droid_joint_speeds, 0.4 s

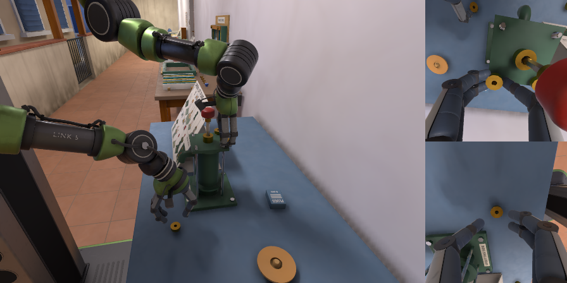R joints -23 -15 78 -31 -30 -134, 366 -133 783, 0 1 -100, -100 1 0, 40, tips 0 -29 145, 12 29 147, -12 28 146. L joints -36 30 53 -32 -107 -55, 527 -34 953, 0 1 -100, -4 100 1, 18, tips 0 17 143, 12 -17 146, -12 -18 146. Torso joints 822. Base. Camera 378 -580 1259, 18 86 -49, 98 -20 1

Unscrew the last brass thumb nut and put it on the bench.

[0.00, 0.00, 0.00, 0.00, 0.00, 0.00, 0.68, 0.000, 0.000, 0.000, 0.000, 0.000, 0.000, 0.000, 0.000, 0.000, -0.06, -0.23, 0.52, -0.29, 0.27, -0.90, 0.98, 0.000, 0.000, 0.000, 0.000, 0.000, 0.000, 0.000, 0.000, 0.000, 0.000, 0.000, 0.000, 0.000]
